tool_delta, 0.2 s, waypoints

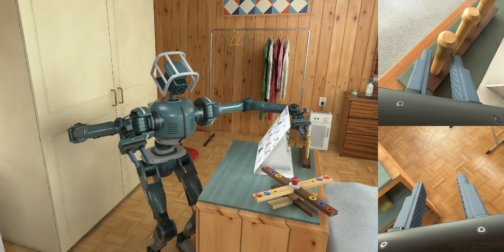R -199 521 1106, 50 58 -64, -79 0 -62, 41. L 692 603 1623, 14 57 -81, -99 0 -17, 25. Base. Camera 1544, 0 31 95, 100 1 0

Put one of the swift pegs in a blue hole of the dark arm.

R500500500 L506501519500499500500 B500500500
